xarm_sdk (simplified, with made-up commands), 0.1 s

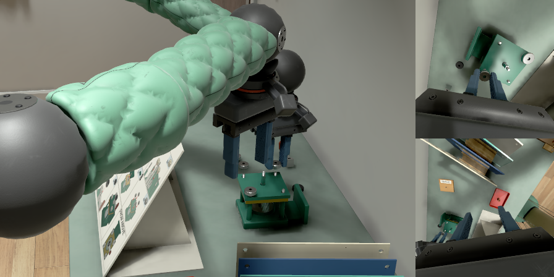R 789 -111 312, 0 0 -100, -77 -64 0, 58. L 905 236 113, 0 0 -100, -95 -31 0, 23. Camera 646 -1041 845, 8 88 -46, 100 -7 2
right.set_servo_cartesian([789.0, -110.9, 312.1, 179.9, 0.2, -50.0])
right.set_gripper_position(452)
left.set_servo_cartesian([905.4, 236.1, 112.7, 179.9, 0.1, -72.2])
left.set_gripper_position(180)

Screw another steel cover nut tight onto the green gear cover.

right.set_servo_cartesian([788.9, -110.9, 312.2, 179.9, 0.2, -50.0])
left.set_servo_cartesian([905.9, 235.2, 108.8, 180.0, 0.0, -72.3])
left.set_gripper_position(119)
